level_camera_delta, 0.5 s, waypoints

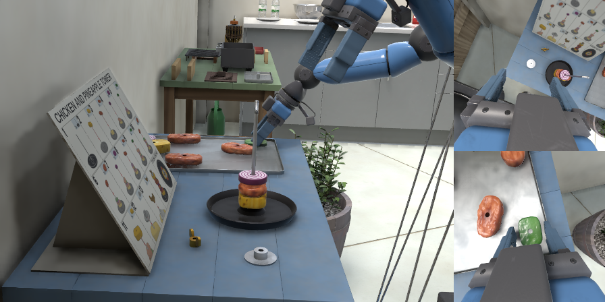R 102 447 1593, -58 81 5, 6 -1 100, 59. L 151 136 900, -45 88 -11, -24 0 97, 94. Base. Camera 474, 1 30 96, 100 -3 0

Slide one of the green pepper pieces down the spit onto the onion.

R501504500499500499487 L499500501500500500500 B500500500
